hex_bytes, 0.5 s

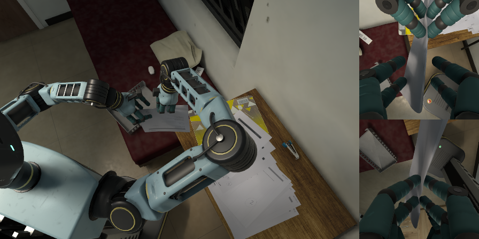R -91 758 394, -25 97 -6, 20 0 -98, 0, tips 19 -4 132, 19 10 133, -19 7 133, -19 -7 132. L -167 779 387, 52 85 10, 19 0 -98, 37, tips 19 26 131, 19 -27 131, -19 -27 131, -19 27 131. Camera 1814, -4 91 41, 100 4 0

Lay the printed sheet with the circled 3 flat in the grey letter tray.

800800800800800800FFF800800800800800800800800800800800800800800800800800800CC98007C981380083580F80083480F8007D380F
